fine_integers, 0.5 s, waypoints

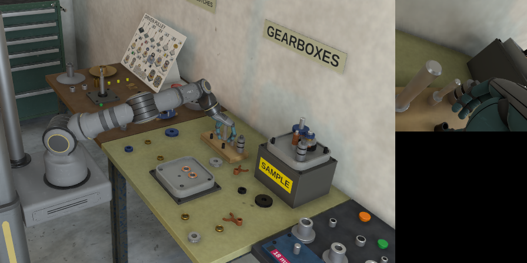R 649 -63 70, 0 0 -100, 64 -77 0, 23, tips 13 21 105, 20 57 105, 5 57 105. Base. Camera -259 -1198 947, 49 71 -51, 84 -54 6
64922,-6264,7001,-29558,-10635,18,2341,1260,2123,10451,2009,5701,10538,539,5747,10539,0,0,0

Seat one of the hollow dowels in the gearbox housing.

64889,-6353,4056,-29557,-10636,23,2399,1278,2129,10454,2016,5762,10541,536,5740,10542,-19,0,-2
